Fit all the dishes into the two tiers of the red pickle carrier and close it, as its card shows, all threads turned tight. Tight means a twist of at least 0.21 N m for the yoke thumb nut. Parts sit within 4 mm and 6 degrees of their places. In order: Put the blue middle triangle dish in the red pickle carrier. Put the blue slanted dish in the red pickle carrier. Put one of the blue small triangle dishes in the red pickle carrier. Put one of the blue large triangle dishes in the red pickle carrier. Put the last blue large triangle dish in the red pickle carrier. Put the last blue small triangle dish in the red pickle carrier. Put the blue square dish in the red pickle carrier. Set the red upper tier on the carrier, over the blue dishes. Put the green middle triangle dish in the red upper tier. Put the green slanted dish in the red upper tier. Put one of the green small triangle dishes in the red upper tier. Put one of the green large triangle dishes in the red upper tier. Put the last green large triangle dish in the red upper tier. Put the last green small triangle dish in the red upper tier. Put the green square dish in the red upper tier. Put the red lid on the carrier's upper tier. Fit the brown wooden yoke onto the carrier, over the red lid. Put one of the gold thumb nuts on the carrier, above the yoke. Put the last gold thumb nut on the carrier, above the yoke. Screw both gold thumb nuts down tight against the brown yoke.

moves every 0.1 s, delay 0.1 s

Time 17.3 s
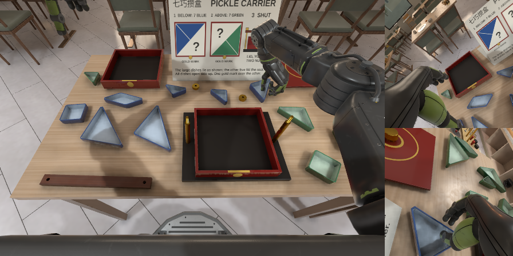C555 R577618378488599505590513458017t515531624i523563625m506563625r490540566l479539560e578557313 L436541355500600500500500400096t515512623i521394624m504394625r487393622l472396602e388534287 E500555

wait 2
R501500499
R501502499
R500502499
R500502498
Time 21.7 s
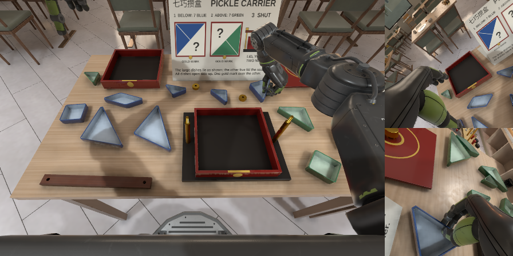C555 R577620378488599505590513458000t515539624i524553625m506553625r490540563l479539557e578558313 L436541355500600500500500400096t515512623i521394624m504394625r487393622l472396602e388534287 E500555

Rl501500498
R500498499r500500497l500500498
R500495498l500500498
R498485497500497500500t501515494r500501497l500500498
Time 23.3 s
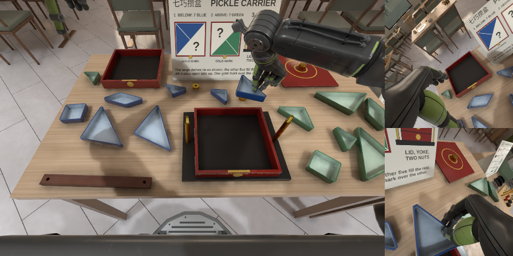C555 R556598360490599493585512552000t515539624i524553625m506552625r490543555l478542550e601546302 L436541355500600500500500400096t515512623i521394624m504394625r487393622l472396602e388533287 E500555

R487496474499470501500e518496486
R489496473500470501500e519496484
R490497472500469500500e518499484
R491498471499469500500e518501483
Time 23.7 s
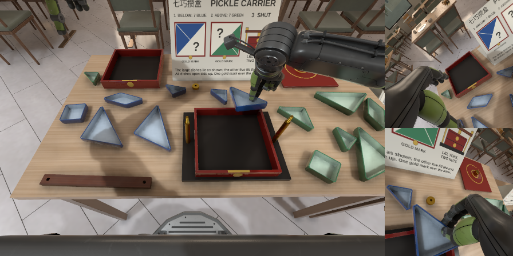C555 R550597348493599489552513584000t515539624i524553625m506552625r490543555l478542550e609545296 L436541355500600500500500400096t515512623i521394624m504394625r487393622l472396602e388533287 E500555

R492499471499470501500e517500482
R494499470499470501500
R496500469499469501500
R497501469500469501500
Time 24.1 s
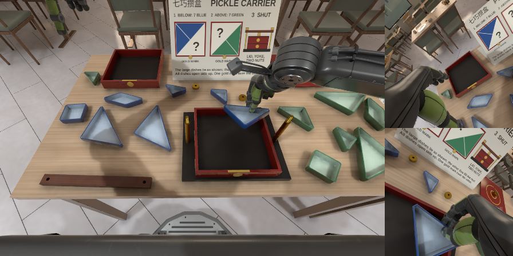C555 R547596336499599487509513599000t515539624i524553625m506552625r490543555l478542550e617545288 L436541355500600500500500400096t515512623i521394624m504394625r487393622l472396602e388533287 E500555

R499501469500470500500
R501502468499470500500
R502504469499471501500
R503505472500473501500
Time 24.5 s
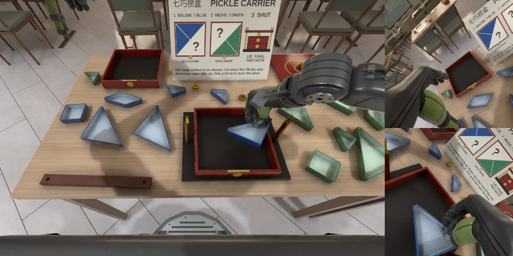C555 R546597322505599488463513592000t515539624i524553625m506552625r490543555l478542550e625547277 L436541355500600500500500400096t515512623i521394624m504394625r487393622l472396602e388533287 E500555

R504506475500477500500t499515495
R504508482499483500500
R503509488499488500500
R501505494500493501500
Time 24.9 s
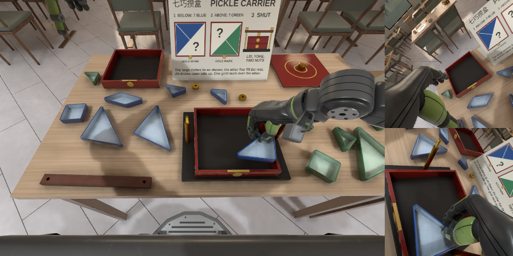C555 R548601312509599491434513574000t515539624i524553625m506552625r490543555l478542550e630550268 L436541355500600500500500400096t515512623i521394624m504394625r487393622l472396602e388533287 E500555

hold
hold
R501500500497497501500
R502502500495494503500
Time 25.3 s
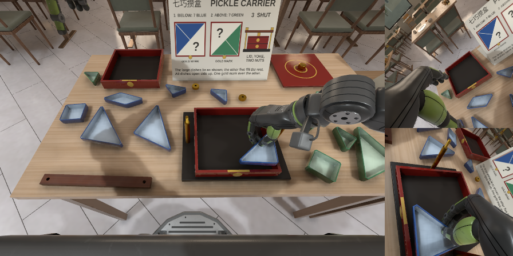C555 R548602311508599491429512570000t515539624i524553625m506552625r490543555l478542550e631550266 L436541355500600500500500400096t515512623i521394624m504394625r487393622l472396602e388533287 E500555

R502506500496494503500
R501510500497495502500
R500513499
R500514498e500500501
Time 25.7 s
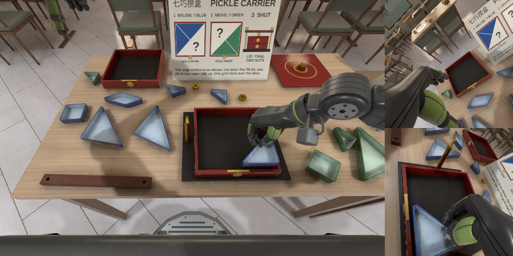C555 R549605311506599486423514563000t515539624i524553625m506552625r490543555l478542550e631551265 L436541355500600500500500400096t515512623i521394624m504394625r487393622l472396602e388533287 E500555

R501512498
R502510497
R502509496
R502507496
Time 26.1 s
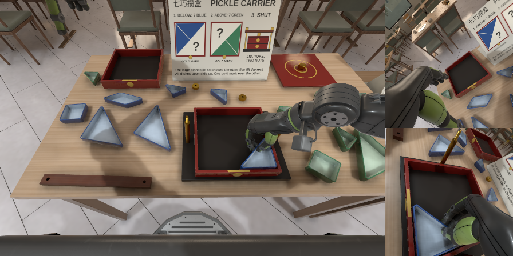C555 R549611311506599486423514562000t515539624i524553625m506552625r490543555l478542550e631552265 L436541355500600500500500400096t515512623i521394624m504394625r487393622l472396602e388533287 E500555

R501505498
R500504498m499491495
R500502497
hold
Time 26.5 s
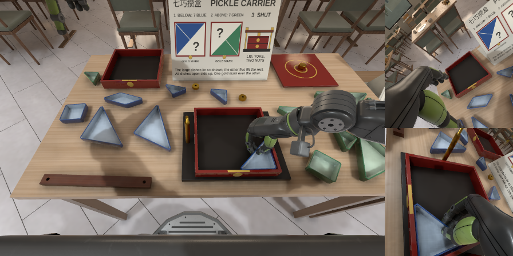C555 R550614310506599486423513562000t515539624i524554625m506552625r490543555l478542550e631553264 L436541355500600500500500400096t515512623i521394624m504394625r487393622l472396602e388533287 E500555

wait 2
Li501500500r500508501l500501501
Li502500500m501500500r500538496l502520507
Li502500500m502500500r502562471l505552498
Lr502552451l507562471
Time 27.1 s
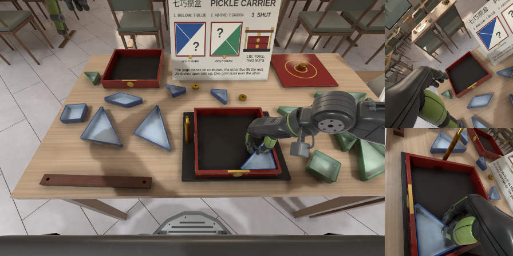C555 R550614310506599486423513562000t514539624i524554625m505552625r490543555l478542550e631553264 L436541355500600500500500400096t515512623i522395624m504394625r487408623l472402605e388533287 E500555

Lr503524452l505539452
Ll502512463
Ll500499484
Ll501500497
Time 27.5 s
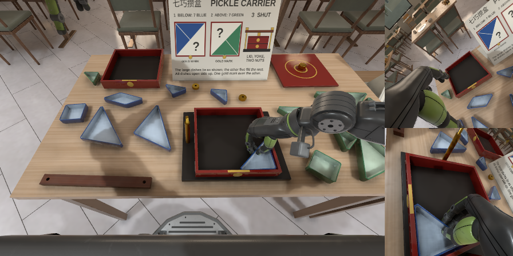C555 R550614310506599486423513563000t514539624i524554625m505552625r490543555l478542550e631553264 L436541355500600500500500400096t515512623i523394624m506394625r490460568l479462564e388533287 E500555

R500499499500500500500 Lr500500499l501500498
hold
hold
Ll500499499
R500499499
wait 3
Rt500510496i499496498m500493496 Lt500494501i500509501m500507500
Rt500503499i500499500m500498499 Lt500488501i500515501m500512500
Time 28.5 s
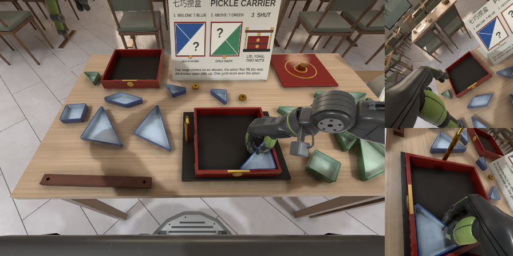C555 R550614310506599486423513562000t515539624i524554625m505552625r490543555l478542550e631553264 L436541355500600500500500400096t515512623i523395624m506394625r490460566l479461559e388533287 E500555

Rt500499500i500501500m500501500 Lt500486501i501513500m500512500
Rt500497500i500503500m500503500 Lt500487500i501511500m500512500
Rt500495500i500505500m500506500 Lt500487500i500512500m500512500
Rt500492500i500509500m500511500r500499502l500499501 Lt500487500i500513500m500512500
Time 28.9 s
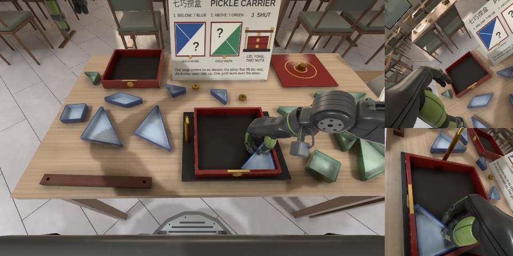C555 R550614310506599486423513562004t515536624i524556625m506554625r490543555l478542550e631553264 L436541355500600500500500400068t515495624i524413625m506410625r490460566l479461559e388533287 E500555

Rt500494500i500506500m500508500r500498506l501498505 Lt500488500i500512500m500512500
Rt500497500r500498504l501497505 Lt500490500i500512500m500512500
Rr500498506l501499506 Lt500491500i500512500m500512500
Rm501500500r500499505 Lt500491500i500505500m500512500
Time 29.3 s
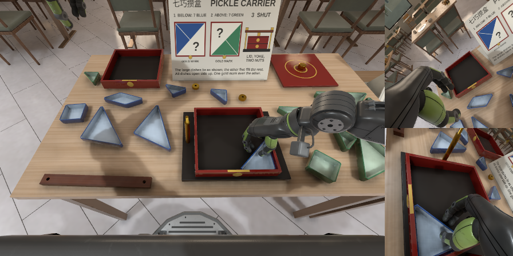C555 R550614310506599486423513562018t515530624i524563625m506563625r490541560l479539555e631553264 L436541355500600500500500400038t515481624i524430625m506426625r490460566l479461559e388533287 E500555

Rr500500505 Lt500490500i500505500m500505500
Rr500500502l500500502 Lt500496500m500505500
Rr500500501 Lt500496500
Lt500496499i500503499m500504499
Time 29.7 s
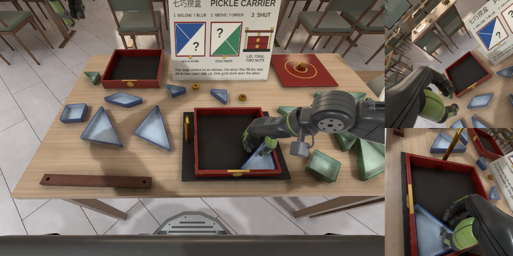C555 R550614310506599486423513562018t515530624i524563625m507563625r490540566l479539559e631553264 L436541355500600500500500400021t515472625i524436626m506435626r490460566l479461559e388533287 E500555

R500496499 L500501499t501487496i499507498m500507497r500500497l500500498
R501486499 L500511499t500499500i500499500m501500500r499500500l500501500
R502475498 L500523500500501500500i500497501r500500501l500500501
R503464499500501500500 L499534501499502500500t499506502
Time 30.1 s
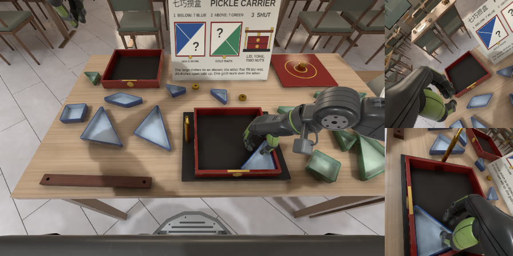C555 R550610310506599486423513563018t515530624i524563625m507563625r490540566l478539559e631552264 L436544355499600500500500400011t515465623i523439625m506439624r490460565l479461559e387535287 E500555

R506457500501502500500 L500541504498503500500i500499500
R512454502501504500500 L501544511498506500500
R518452503501506501500 L502545518496510500500
R525455505502509501500 L503544525495513500500e506515509
